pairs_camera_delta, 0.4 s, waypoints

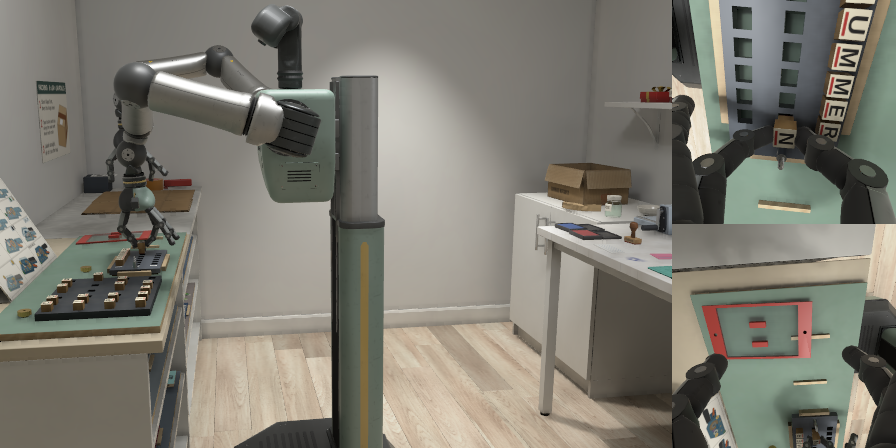R -630 -145 2121, 1 98 19, 99 -4 16, 100, tips 0 -59 145, 23 101 130, 0 58 147, -23 102 129. L -516 46 1830, 6 98 19, -99 8 -14, 13, tips 0 17 144, 23 -80 145, 0 -14 146, -23 -89 140. Base. Camera 454, 0 -98 -19

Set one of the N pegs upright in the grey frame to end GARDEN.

R: position x=+0 y=+0 z=+0 grip=+1 thumb thumb_x=+0 thumb_y=+0 thumb_z=+0 index index_x=+0 index_y=+2 index_z=-1 middle middle_x=+0 middle_y=+0 middle_z=+0 ring ring_x=+0 ring_y=+0 ring_z=+0 | L: position x=+0 y=+6 z=+2 rotation rx=+0.6 ry=-0.1 rz=+0.4 grip=-13 thumb thumb_x=+0 thumb_y=-15 thumb_z=-6 index index_x=+0 index_y=+0 index_z=+0 middle middle_x=+0 middle_y=+22 middle_z=-10 ring ring_x=+0 ring_y=-1 ring_z=+0 | base forward=+0 left=+0 turn_left=+0.0
